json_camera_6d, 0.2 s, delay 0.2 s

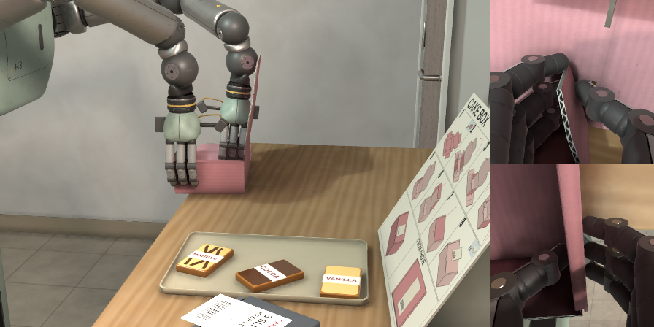R -129 28 1478, 2 95 30, -8 30 -95, 7, tips 0 -8 142, 23 16 147, 0 17 145, -23 17 146. L -34 -16 1667, -11 97 22, -1 -23 97, 0, tips 0 10 143, 23 -12 146, 0 -6 147, -23 2 143. Base. Camera 508, -2 -95 -30
{"right": {"position": [-0.129, 0.028, 1.478], "rotation": [0.997, 0.001, -0.081, -0.077, 0.297, -0.952], "gripper": 0.007, "thumb": [0.000, -0.008, 0.142], "index": [0.023, 0.016, 0.147], "middle": [0.000, 0.017, 0.145], "ring": [-0.023, 0.017, 0.146]}, "left": {"position": [-0.034, -0.016, 1.667], "rotation": [-0.994, -0.107, -0.038, -0.013, -0.225, 0.974], "gripper": 0.000, "thumb": [0.000, 0.010, 0.143], "index": [0.023, -0.012, 0.146], "middle": [0.000, -0.006, 0.147], "ring": [-0.023, 0.002, 0.143]}, "base": [0.000, 0.000, 0.000]}

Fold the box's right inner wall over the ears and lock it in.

{"right": {"position": [-0.128, -0.015, 1.463], "rotation": [0.997, 0.002, -0.080, -0.077, 0.297, -0.952], "gripper": 0.010, "thumb": [0.000, -0.009, 0.140], "index": [0.023, 0.021, 0.146], "middle": [0.000, 0.021, 0.146], "ring": [-0.023, 0.021, 0.146]}, "left": {"position": [-0.036, -0.005, 1.673], "rotation": [-0.991, -0.129, -0.044, -0.013, -0.233, 0.972], "gripper": 0.000, "thumb": [0.000, 0.001, 0.139], "index": [0.023, -0.008, 0.144], "middle": [0.000, 0.002, 0.143], "ring": [-0.023, 0.003, 0.144]}, "base": [0.000, 0.000, 0.000]}
